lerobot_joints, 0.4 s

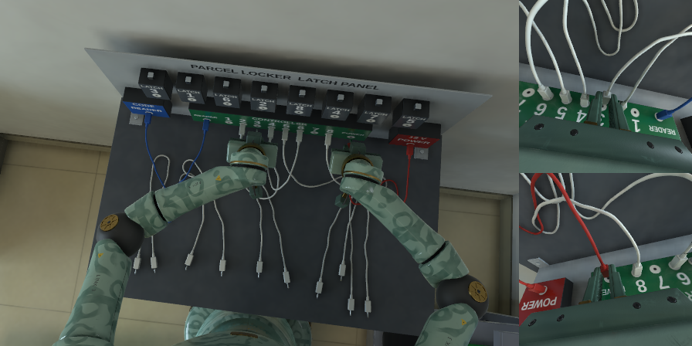R joints 63 36 -70 91 61 -83 79, 605 -201 110, 53 -1 -85, 0 100 -1, 13. L joints 62 10 -69 78 55 -95 90, 600 35 108, 53 1 -85, 0 100 1, 13. Torso joints 360. Base. Camera 293 -19 1203, 20 3 -98, 13 -99 0
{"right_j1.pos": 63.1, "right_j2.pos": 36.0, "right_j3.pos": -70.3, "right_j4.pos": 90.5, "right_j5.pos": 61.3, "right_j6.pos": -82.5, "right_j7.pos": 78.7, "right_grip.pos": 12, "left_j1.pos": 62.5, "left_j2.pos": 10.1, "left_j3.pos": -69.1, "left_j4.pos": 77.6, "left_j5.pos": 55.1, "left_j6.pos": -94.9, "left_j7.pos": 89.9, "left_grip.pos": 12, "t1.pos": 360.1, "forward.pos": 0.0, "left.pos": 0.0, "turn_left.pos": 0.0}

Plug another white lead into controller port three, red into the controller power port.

{"right_j1.pos": 63.8, "right_j2.pos": 34.5, "right_j3.pos": -70.1, "right_j4.pos": 86.8, "right_j5.pos": 61.3, "right_j6.pos": -80.8, "right_j7.pos": 76.3, "right_grip.pos": 0, "left_j1.pos": 64.3, "left_j2.pos": 9.1, "left_j3.pos": -70.0, "left_j4.pos": 73.1, "left_j5.pos": 55.3, "left_j6.pos": -91.4, "left_j7.pos": 87.3, "left_grip.pos": 0, "t1.pos": 360.5, "forward.pos": -0.1, "left.pos": 0.0, "turn_left.pos": 0.0}
